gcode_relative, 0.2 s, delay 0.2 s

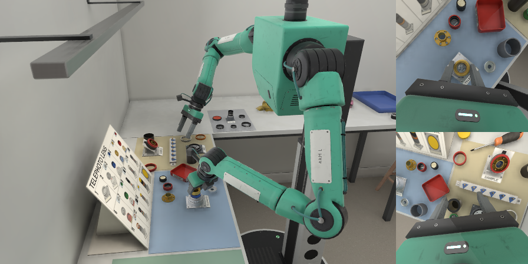R 430 -231 143, 44 21 -87, 43 -90 0, 73. L 408 104 68, 26 -45 -86, -86 -50 0, 39. Base. Camera 482 1045 776, -8 -89 -44, -100 10 -1

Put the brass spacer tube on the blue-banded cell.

T2 G91 G1 X0.0 Y0.0 Z0.0 A0.0 B0.0 C0.0 S28.7
